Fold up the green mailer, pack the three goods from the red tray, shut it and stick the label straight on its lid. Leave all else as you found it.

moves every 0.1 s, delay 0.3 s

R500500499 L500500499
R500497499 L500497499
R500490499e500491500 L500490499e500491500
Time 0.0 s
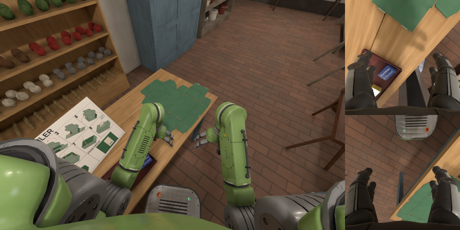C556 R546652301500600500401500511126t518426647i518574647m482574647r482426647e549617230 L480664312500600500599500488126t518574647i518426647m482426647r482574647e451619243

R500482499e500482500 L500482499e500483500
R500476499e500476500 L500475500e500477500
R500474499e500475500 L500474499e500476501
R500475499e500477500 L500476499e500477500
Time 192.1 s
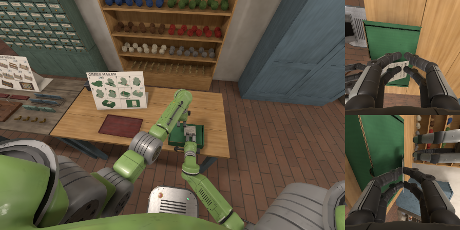C556 R527689330511541591504409541000t518496646i518506646m482506645r482496645e562643212 L514685351503600499505501600004t518510647i518490646m482490647r482510647e476616285

Rt499525484i501462472m501465475r501533478 L501523498
Rt500519489i501469481m501472483r501526485 L498516500
Rt500507497i500489495m500490496r500509496 L497510499
Rt501500500i500501500m500501500r500500499 L497509498500500500500
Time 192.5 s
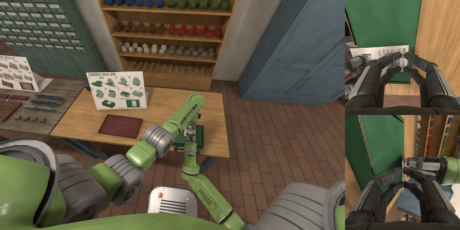C556 R526689330511541591505409541000t518496646i518506646m482506645r482496645e562643212 L529692351499600500511501599004t518510647i518490646m482490647r482510647e485614290

Rt500499500r500499500 Li500499501
Rt500498499i500501499m500501499r500499499 Lm500499501
Rt500498499i500502499m500502499r500498499 Lt500502501
Rt500497500i500503500m500503500r500497500 Li500499501r500502501
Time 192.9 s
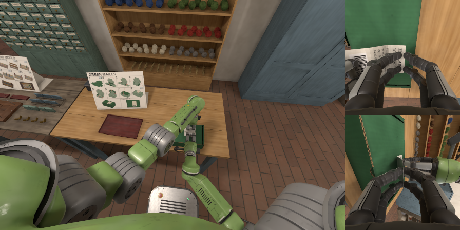C556 R527689330511541591504409541000t518495646i518507647m482507646r482495646e562643213 L530697352500600501512499599002t518509646i518491646m482491646r482509646e486615292

Rt500498500m500502500r500498500 Lm500498501
Rt500496500i500503500m500502500r500497500 Lt501503501
R499500499t500493500i500504500m500503501r500494500
Rt500493500m500503501r500493501 Lr500503501
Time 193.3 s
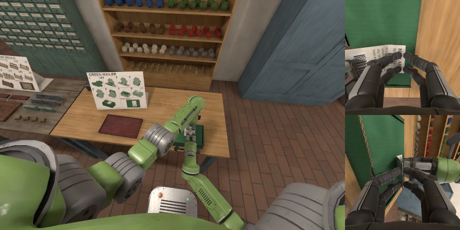C556 R527689330511541591504409541002t518492646i518510646m482510645r482492646e562643213 L530697353500600501512499599002t518509646i518491646m482491646r482509646e486615292

Rt500495500m500503501r500493501 Li500498502m500498502
Rt501494500i500504500m500505501r500493501 Lt500503502
Rt501495500i500504500m500505500r500492500 Lm500497502r500503502
R500500500t501495500i500505500m500505500r500493500 L497508498t500503502i500497502
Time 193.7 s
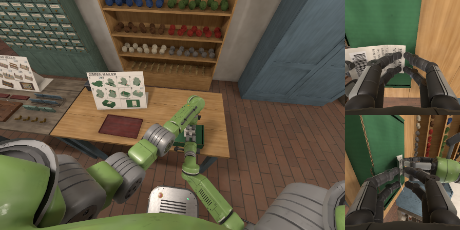C556 R526689330511541591504409541013t518485646i518513646m482512646r482486646e562643213 L530697353500600501512499599002t519509646i518491646m482491646r482509646e486615292

R499500499t500496500i500504500m500504500r500493500
R499499499t500496500i500504500m500504500r500494500
R499499498t500498500r500496500 Lt500504501i500496501
Rt500499499i500503500m500503500r500497500 Lm500496501r500503501
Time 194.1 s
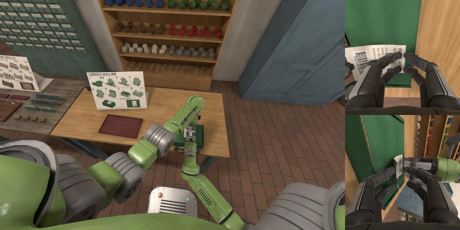C556 R527689330511541591504409541024t519478646i518518646m482518646r482478646e562643213 L530697353500600501512499599002t519509647i518491647m482491646r482510647e486615292

R499500497i500498500m500499500 Lm500496502
Rt500506499i500491498m500492498r500508498 Lt500504502i500496502
R499499496t500511497i500486495m500486495r500516496 Lt500505502r500504502
R499499495500500500500t500513496i500484494m500483494r500519494
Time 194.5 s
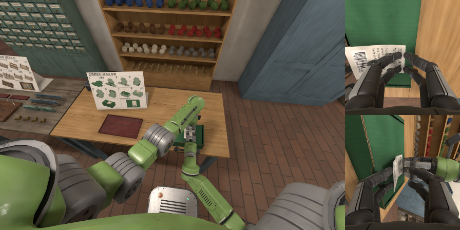C556 R526689329511541591505409541032t519474647i518522647m482521646r482473647e563643212 L530697352500600501512499599003t519509646i518490646m482491646r482509646e486615292

Rt500506498i500494498m500493498r500510497 Lr500504502
Rt500504499i500499501m500499501 Lr500504501
Rt500502501i500503503m500503503r500502500 Li500499501
Rt500501501i500504503m500504503r500501500 Lt499503501m500499501
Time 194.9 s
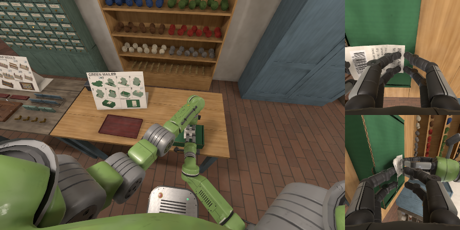C556 R526689329511541591505409540012t519481645i518509642m482509642r482481645e563643212 L530696352500600500512500599005t519510647i518489647m482489647r482510647e486615291

Rr500501500
R500499498t500499500i500505501m500505501r500499500 Li500499501m500499501
Rt500498500i500507501m500507501r500499500
R500500498t500492500i500514501m500514501r500494500 Li500499501m500499501r500502501
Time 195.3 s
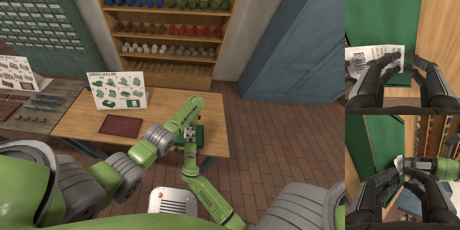C556 R526689328511541591505409540010t518483646i518509644m482509644r482483646e564642212 L530696352500600500512500599006t519511647i518489647m482489647r482511647e486615292

Rt500497500i500507501m500508501r500499500 Lt500502501i500500501m500500501
R500499499t500495501i500509501m500509501r500494501
Rr500496500 Lt500501501r500501501
Rt500497500
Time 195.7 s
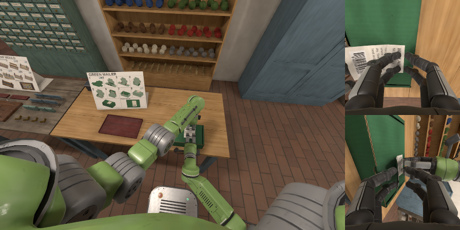C556 R526689328511541591505409540022t518479646i518517646m482517646r482480646e564642212 L530696353500600501512499599006t518511647i518489647m482489647r482511647e486615292

hold
Lt500501500
Lt501500500i500500499m500501500
Lt501500500i500500499r500501500
